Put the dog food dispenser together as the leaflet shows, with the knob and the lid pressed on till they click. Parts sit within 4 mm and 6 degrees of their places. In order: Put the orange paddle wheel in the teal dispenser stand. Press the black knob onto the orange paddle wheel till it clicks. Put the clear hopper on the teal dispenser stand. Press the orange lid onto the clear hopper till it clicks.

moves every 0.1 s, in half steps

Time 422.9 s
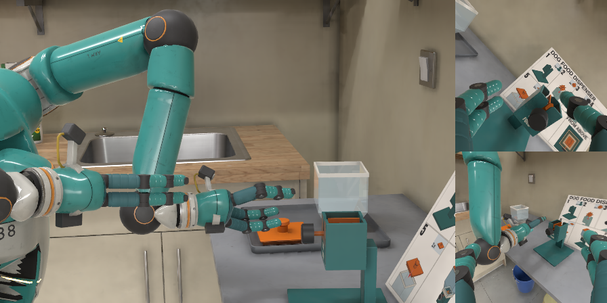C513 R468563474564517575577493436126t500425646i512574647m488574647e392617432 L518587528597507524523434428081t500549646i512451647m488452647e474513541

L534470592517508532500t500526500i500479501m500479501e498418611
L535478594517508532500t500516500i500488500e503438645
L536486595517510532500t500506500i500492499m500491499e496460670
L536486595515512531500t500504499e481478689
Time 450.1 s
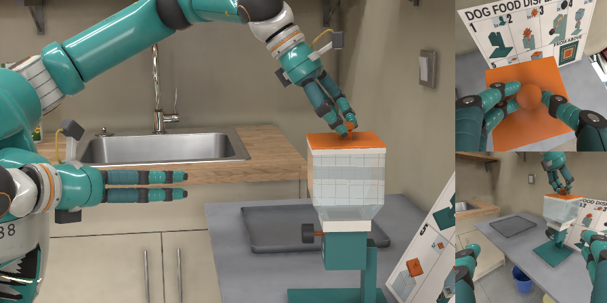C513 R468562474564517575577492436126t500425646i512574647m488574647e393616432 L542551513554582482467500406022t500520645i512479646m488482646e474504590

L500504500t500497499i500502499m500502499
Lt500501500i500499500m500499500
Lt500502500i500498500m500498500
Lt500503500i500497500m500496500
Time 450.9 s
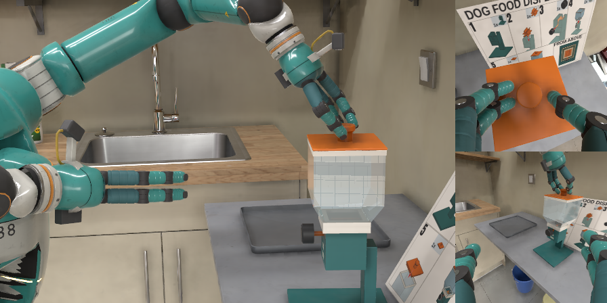C513 R468562474564517575577492436126t500425646i512574647m488574647e392616432 L542551513554582481467500406041t500530646i512470647m488472646e474504590

hold
L500500500
L496490501m500498500
L490476503
L482458506m500499500
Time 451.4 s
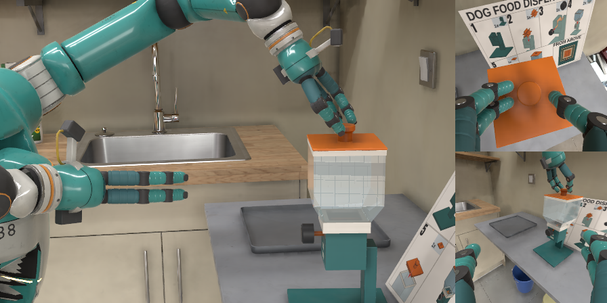C513 R468562474564517575577492436126t500425646i512574647m488574647e392616432 L541549513554582481467500406043t500531646i512470647m488470646e473503591

L474448509
L458444514
L441450521
L426462525
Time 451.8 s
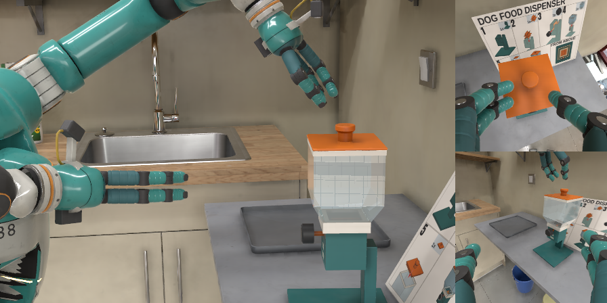C513 R468562474564517575577492436126t500425646i512574647m488574647e392616432 L532538516554582482467500406044t500531646i512470647m488470647e469498596

L421478528
L430490527500500503500e471488541
L445494521e477492532
L470498510e488496517
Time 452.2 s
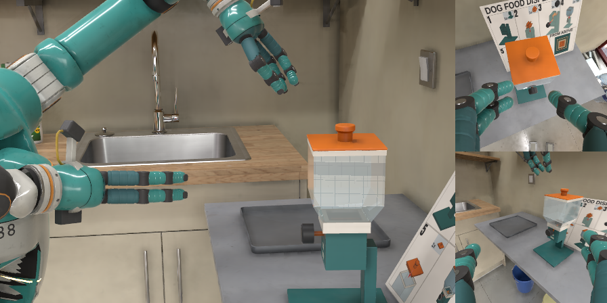C513 R468562474564517575577492436126t500425646i512574647m488574647e392616432 L517534522554582482467500405044t500531646i512470647m488470647e463496605

L491500502
hold
hold
hold
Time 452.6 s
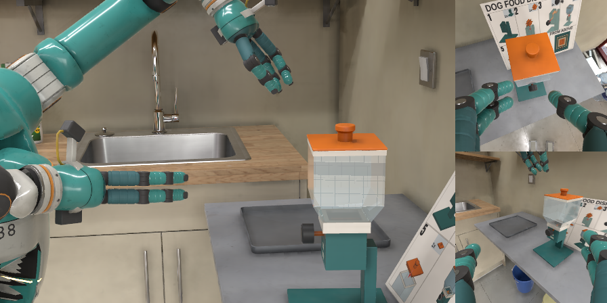C513 R468562474564517575577492436126t500425646i512574647m488574647e392616432 L516534523553583482467500405044t500531646i512470647m488470647e462495605

hold
hold
hold
hold
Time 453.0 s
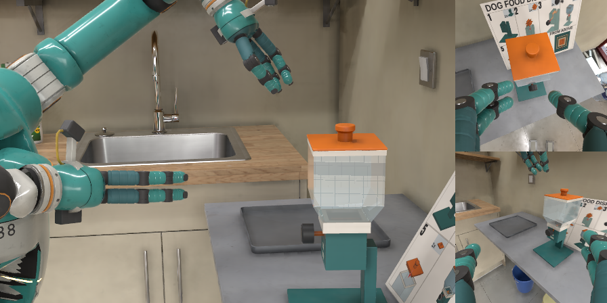C513 R468562474564517575577492436126t500425646i512574647m488574647e392616432 L516534523553583482467500405044t500531646i512470647m488470647e462495605

hold
hold
hold
hold
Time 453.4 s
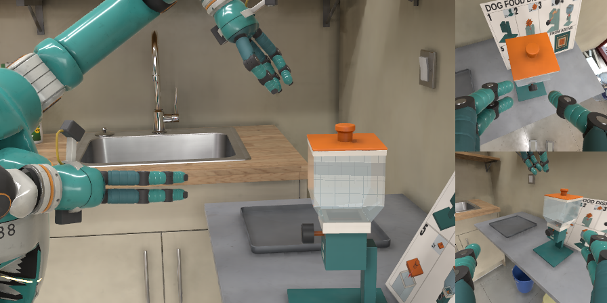C513 R468562474564517575577492436126t500425646i512574647m488574647e392616432 L516534523553583482467500405044t500531646i512470647m488470647e462495605

done
